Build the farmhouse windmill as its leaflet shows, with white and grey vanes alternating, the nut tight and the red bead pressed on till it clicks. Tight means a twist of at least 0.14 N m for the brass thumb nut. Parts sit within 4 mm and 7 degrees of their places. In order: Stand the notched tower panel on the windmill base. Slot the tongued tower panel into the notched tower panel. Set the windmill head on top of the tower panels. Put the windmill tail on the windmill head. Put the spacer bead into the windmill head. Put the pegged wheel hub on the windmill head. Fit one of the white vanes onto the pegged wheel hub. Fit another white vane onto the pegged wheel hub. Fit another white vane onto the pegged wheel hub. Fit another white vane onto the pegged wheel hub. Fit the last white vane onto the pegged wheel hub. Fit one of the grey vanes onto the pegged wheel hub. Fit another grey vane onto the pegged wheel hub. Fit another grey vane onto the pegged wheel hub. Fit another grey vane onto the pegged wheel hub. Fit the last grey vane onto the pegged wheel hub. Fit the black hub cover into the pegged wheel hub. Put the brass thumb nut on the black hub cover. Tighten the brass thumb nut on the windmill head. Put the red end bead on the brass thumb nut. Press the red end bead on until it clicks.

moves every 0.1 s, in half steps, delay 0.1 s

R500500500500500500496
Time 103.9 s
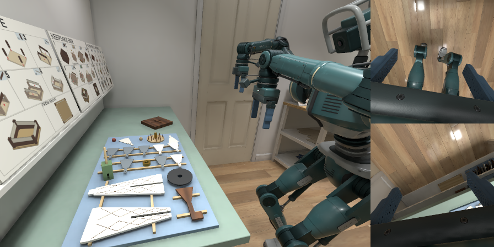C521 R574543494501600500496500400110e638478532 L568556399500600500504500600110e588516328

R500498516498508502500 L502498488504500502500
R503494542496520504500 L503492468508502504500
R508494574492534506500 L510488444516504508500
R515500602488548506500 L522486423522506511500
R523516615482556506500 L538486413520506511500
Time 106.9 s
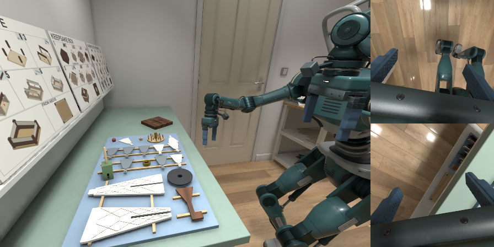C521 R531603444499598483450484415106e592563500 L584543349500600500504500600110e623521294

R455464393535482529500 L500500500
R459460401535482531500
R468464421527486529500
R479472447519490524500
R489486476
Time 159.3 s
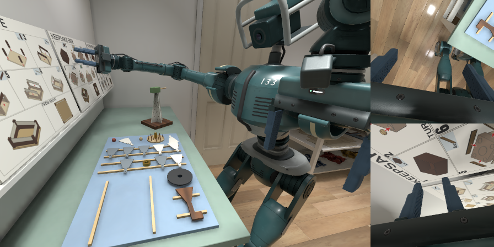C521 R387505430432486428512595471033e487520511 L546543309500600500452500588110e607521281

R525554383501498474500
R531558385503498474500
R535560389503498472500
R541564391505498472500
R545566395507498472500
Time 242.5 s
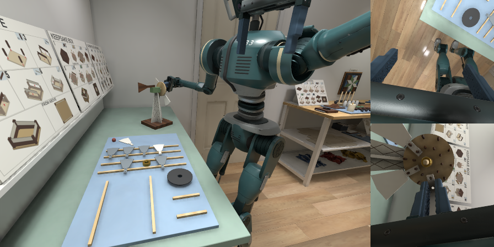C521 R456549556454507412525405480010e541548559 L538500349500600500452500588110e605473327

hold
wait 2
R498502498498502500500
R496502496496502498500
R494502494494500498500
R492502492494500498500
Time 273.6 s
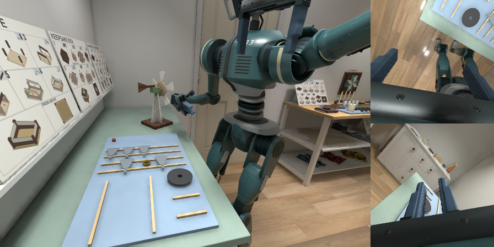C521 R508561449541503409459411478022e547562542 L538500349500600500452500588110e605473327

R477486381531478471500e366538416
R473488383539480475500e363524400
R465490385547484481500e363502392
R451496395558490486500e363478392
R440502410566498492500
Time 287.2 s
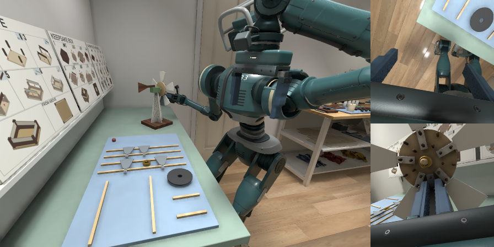C521 R458561546436472428426499567010e553592542 L538532349500600500452500588110e605505327

R496500494500500498500
R498500498500500498510
R500500500500500500507
hold
hold
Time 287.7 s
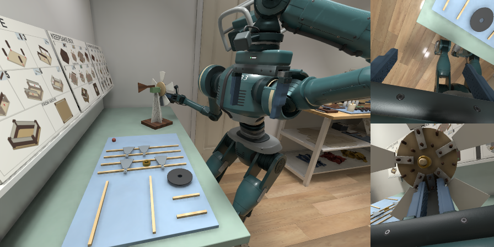C521 R457561545436473428426499567017e553592542 L538532349500600500452500588110e605505327

R502500502
R506500508
R514502516500500500505
R527504523
R537512523504498500500
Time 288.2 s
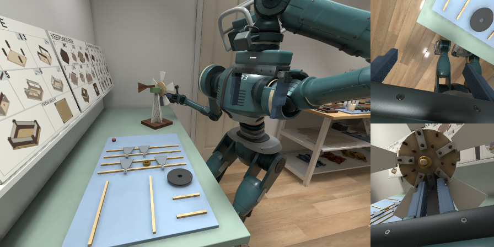C521 R459561546436472428426499567019e554592543 L538532349500600500452500588110e605505327

R552540491514494498500
R565570454524488495500
R568584430530484495500
R564584418534480497500
R558578406538478497500
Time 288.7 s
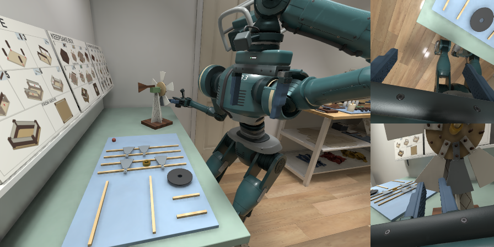C521 R472572543440483422422493562022e564591538 L538532349500600500452500588110e605505327

R547572399540478495500
R535562389540478495500
R523554381540476493500
R507540380540476493500
R493530378540476493500e490504502
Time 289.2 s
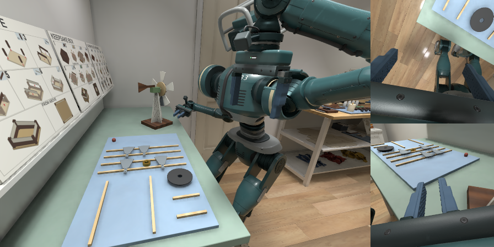C521 R485592513458517411410477538022e575590530 L538532349500600500452500588110e605505327

R479520381538478493500e466514515
R469510383538480493500e439520530
R459504385536482493500e405528541
R451498389536484493500e371532539
R445494393534486493500e335530528
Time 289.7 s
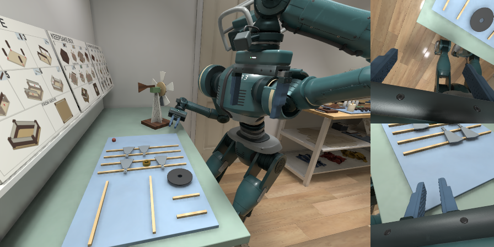C521 R480598482478550416404474510022e563593534 L538532349500600500452500588110e605504326

R441490396534488493500e312520509
R437490402532488493500e303508483
R434490408532490493500e309492455
R430490410532492491500e322480431
R426490412534494491500e340468410
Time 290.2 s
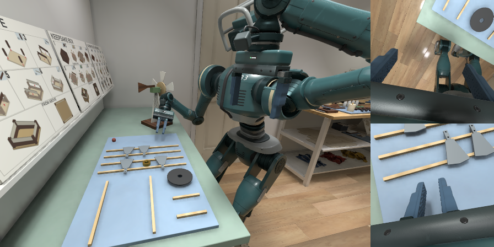C521 R465596455492574433402481491022e516598533 L538532349500600500452500588110e605505327

R424494414534494491500
R420496412534494491500
R416498414536496491500e387426395
R416504418536498493500e405416397
R430518436530500495500e442434412
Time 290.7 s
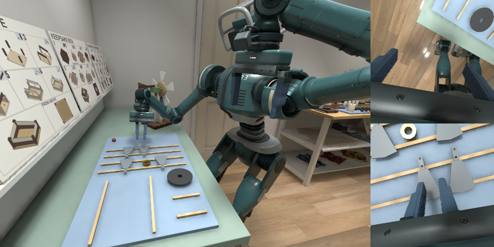C521 R446596431503591459402494480022e480585505 L538532349500600500452500588110e605505327

R455532453520500497500
R477536473510500500500
R490532486
R498520494
hold
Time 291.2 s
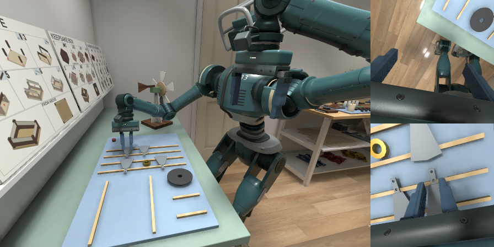C521 R435603420506597475402500479022e473576490 L538532349500600500452500588110e605504326

hold
hold
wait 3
R498498498
hold
hold
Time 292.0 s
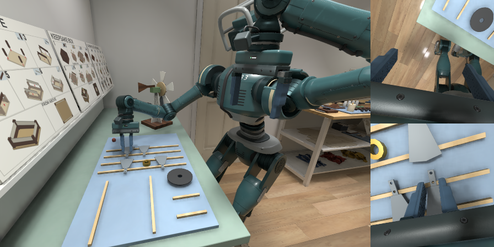C521 R435604420505597475402500479022e473576490 L538532349500600500452500588110e605504326

hold
R500510498502502500500
R502518496
R502522494
R502518496
R500510496
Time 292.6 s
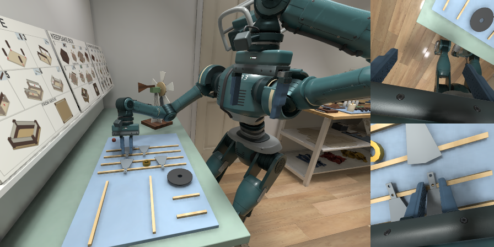C521 R435607419505597475402500480022e474577490 L538532349500600500452500588110e605504326

R500502498500500500478
hold
hold
hold
hold
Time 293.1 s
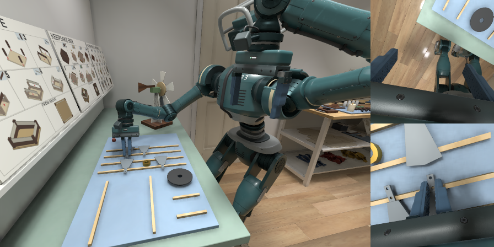C521 R435608418505597475402500480011e474578489 L538532349500600500452500588110e605504326

R500488500
R504474504496500500500
R527456523476498503500
R551446547454498503500
R572442566442496506500
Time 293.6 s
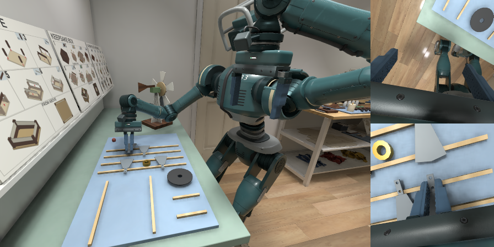C521 R438603420504595469402498480010e475579493 L538532349500600500452500588110e605504326

R582444572438496508500
R586448574436496512500
R588452578438496512500
R586458580442496514500
R586462580444496513500
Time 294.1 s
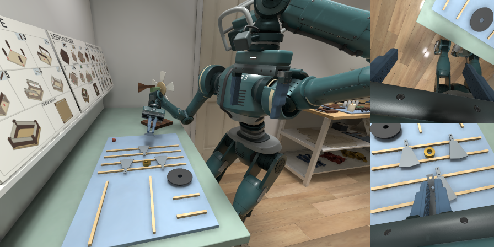C521 R461587441499560420404477484010e501595526 L538532349500600500452500588110e605504326

R586466582446498515500e687520533
R586470588448500517500e694508503
R585474594451502521500e688492479
R583476598453502523500e669480461
R579480602457504525500e639472452
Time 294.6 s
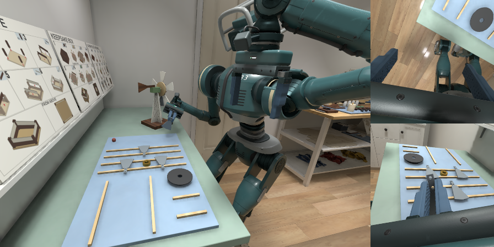C521 R483578465493517402409458500010e550598534 L538532349500600500452500588110e605505326

R575482606461506525500e611468453
R565486612467508527500e579472462
R555486619471512531500
R539486625477516533500
R523486627485518534500
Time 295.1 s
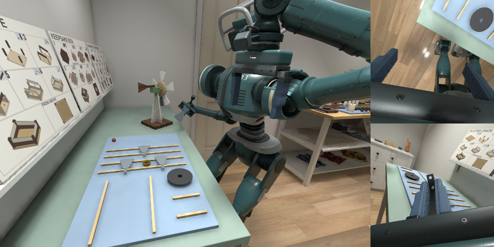C521 R500574495485483403423440522010e578591524 L538532349500600500452500588110e605505327

R504484632493520534500
R483480630499522534500
R461474623505524532500
R443472618511524530500
R429468610517524526500
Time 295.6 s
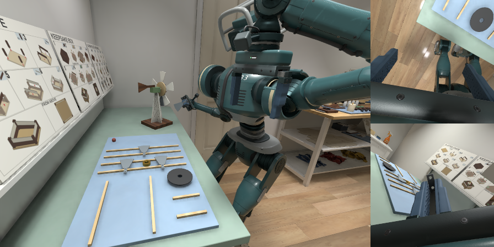C521 R496568528474475407450421535010e572590533 L538532349500600500452500588110e605505327

R421466604519524524500
R413464596521524521500
R406462591523522521500
R400462585525522519500
R400462575522520517500
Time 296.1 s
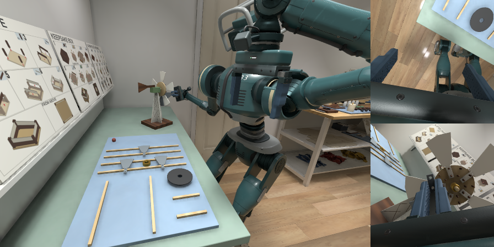C521 R476560551462484409472408527010e550586551 L538532349500600500452500588110e605505327

R419472536516514510500
R442486494508508504500
R461498475
R473500479
R486500488
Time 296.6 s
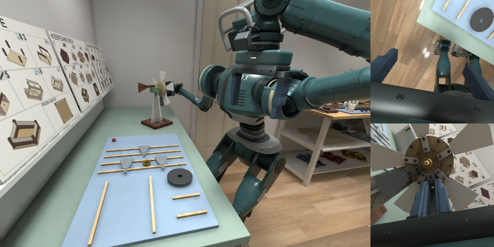C521 R457554557454492412483403518010e536580558 L538532349500600500452500588110e605505326

hold
hold
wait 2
R498502498498500500500
R496502496498500498500
R494502494496500496500
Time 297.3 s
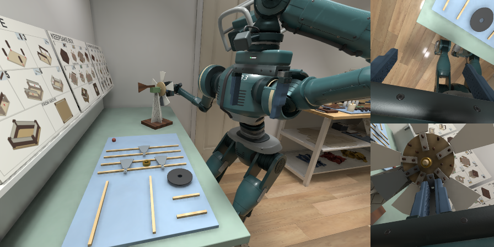C521 R455554555454491412483403519010e536581558 L538532349500600500452500588110e605505327

R492502492496500496500
R494502492
R496502494
R496500496
R496500496
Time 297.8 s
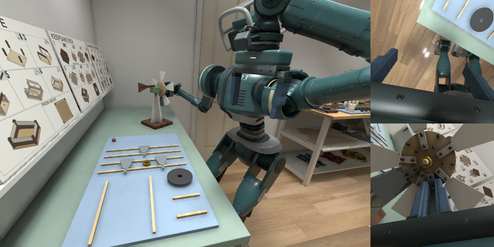C521 R454555554454490412481404521010e535582557 L538532349500600500452500588110e605505327

R496500496
R496500496
hold
R498500498
hold
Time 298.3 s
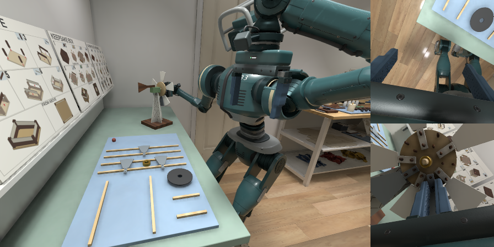C521 R453555553453490412481404521010e535582557 L538532349500600500452500588110e605505327

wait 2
R498500498
R496500496
R494500492
R492500490496500496500
R496506492486500484500
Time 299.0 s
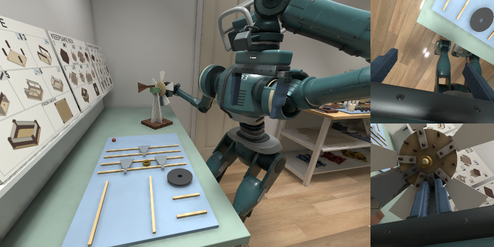C521 R452555552454490412481404521010e534582557 L538532349500600500452500588110e605505327

R502512496475498473500
R506516496467498465500
R506514494465498463500
R508514494465498463500
R508512494467498465500e534502493
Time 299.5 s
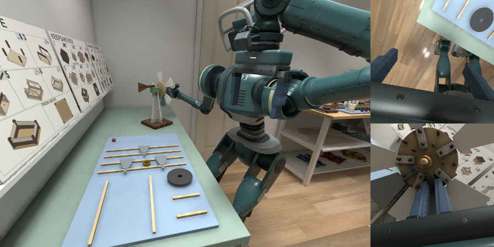C521 R452557550451483414461416538010e539584555 L538532349500600500452500588110e605505327

R506510494473500471500
R504508494481500478500
R502504498490500488500
R502502500496500496510
R500500500500500500507
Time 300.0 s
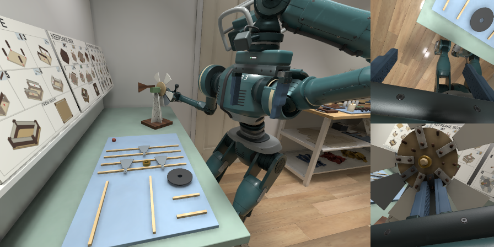C521 R454560548446477419441441556010e545585553 L538532349500600500452500588110e605504326

hold
hold
R502500502
R506500508
R514502516500500500505e500504496
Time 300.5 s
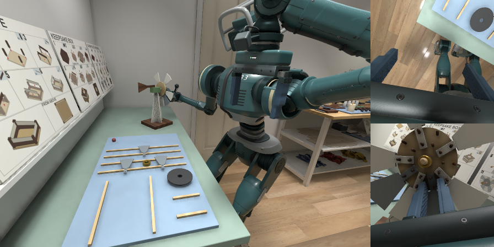C521 R454560549446477419441441556017e545585553 L538532349500600500452500588110e605505326

R525504523
R537510521500496498500
R556536496502488492500
R575566466502480486500
R583580444502476482500
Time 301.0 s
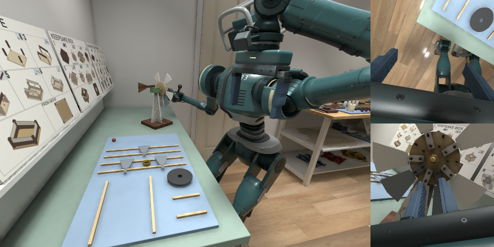C521 R460561553448478418439442554022e549585552 L538532349500600500452500588110e605504326

R578578434502474482500
R576574424503474480500
R572572416505474480500
R564566406509472478500
R553558401509472478500
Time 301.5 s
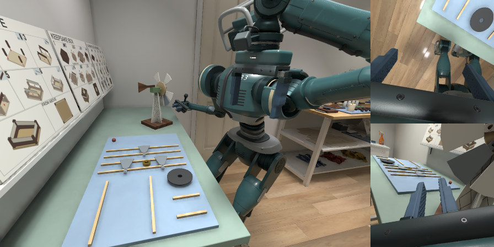C521 R483583534466488407418455536022e564587544 L538532349500600500452500588110e605504327

R543550391511474478500
R533542385515474478500
R521532379517476480500
R507522378518478482500
R495512378520482483500
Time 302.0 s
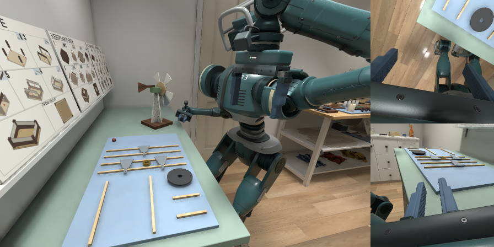C521 R495596505488504401405470510022e573586539 L538532349500600500452500588110e605504327

R485506378522484485500
R477500381524486487500
R469496383524488489500e424530512
R461492385526490489500e402536509
R457488385526492491500e380536503
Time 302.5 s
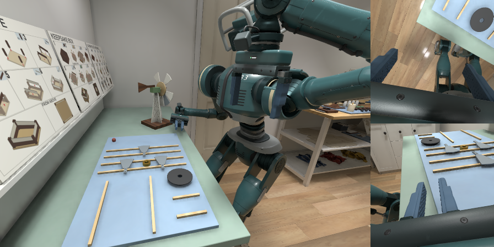C521 R492598476503522402402482493022e562590540 L538532349500600500452500588110e605505327

R451486389528492495500e360530494
R447484393528494495500e345526476
R443484395530496497500e337516456
R439486396532496499500e336506434
R435486400534498501500e344492416
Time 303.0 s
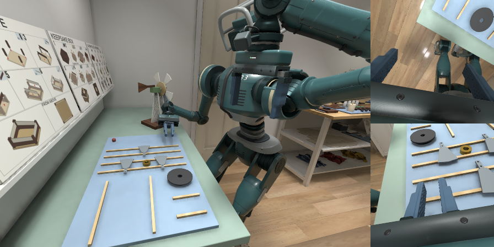C521 R480595447513544411402492481022e525598535 L538532349500600500452500588110e605505327

R433486402534498501500e355480400
R431490402536500503500
R429494404540500505500
R425496404544500507500
R424502410546500507500
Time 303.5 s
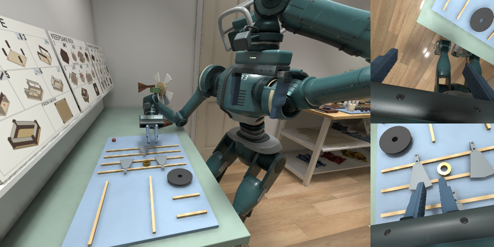C521 R462593417515573433403498476022e488592507 L538532349500600500452500588110e605504327

R426510416546502509500
R428516422548502511500
R444526439540502511500
R461538457528502509500
R479542475516502508500
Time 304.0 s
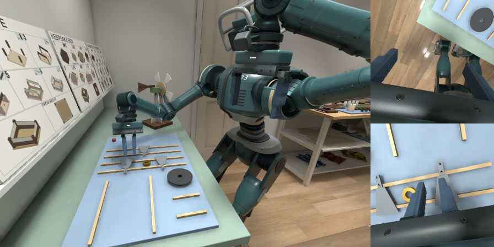C521 R445597396509594468403501475022e473571475 L538532349500600500452500588110e605504327

R490534486
R496520494
hold
hold
R498500500500500500500
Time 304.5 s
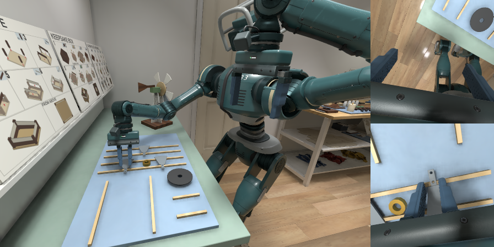C521 R443604392506597475403500476022e474569469 L538532349500600500452500588110e605505327

hold
R500500498
R500506496
R500514496500502500500
R500520496
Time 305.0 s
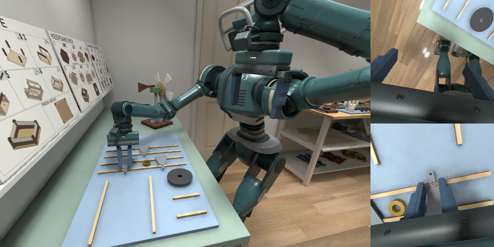C521 R442605391506597475403500476022e474568469 L538532349500600500452500588110e605505326

R500520494
R500514496
R500508498500500500478
R500502500
hold
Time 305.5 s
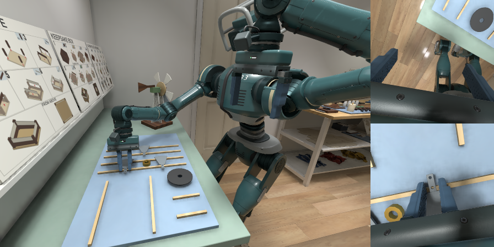C521 R443608391506597475403500477017e475569468 L538532349500600500452500588110e605505326

hold
hold
R500492500
R500480502
R500466518486500500500
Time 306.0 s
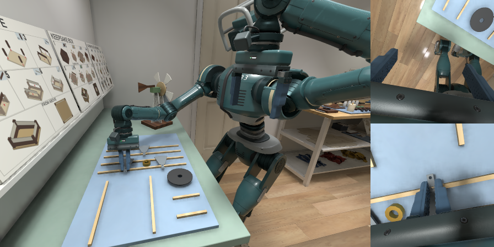C521 R443607391506597475403500477011e475569468 L538532349500600500452500588110e605505326

R503456542466502503500
R508450566452504505500
R516448580444504507500e528570641
R524448589440504510500e548568647
R535450597440502512500
